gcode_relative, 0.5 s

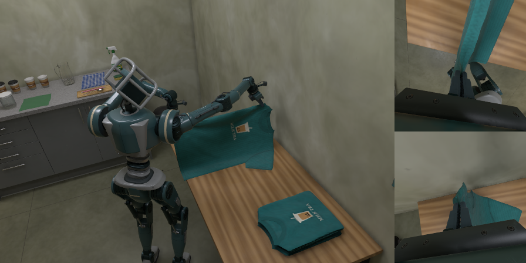R 602 -629 1085, 25 -39 -89, -83 -56 1, 4. L 274 -136 1086, -1 0 -100, -82 -57 1, 4. Base. Camera -1170 -788 2095, 78 28 -56, 27 -96 -10

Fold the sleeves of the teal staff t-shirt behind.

T1 G91 G1 X0.3 Y4.6 Z8.9 A0.2 B-0.7 C-0.5 S2.6
T2 G91 G1 X5.5 Y9.2 Z8.4 A0.4 B-1.0 C-0.5 S0.5
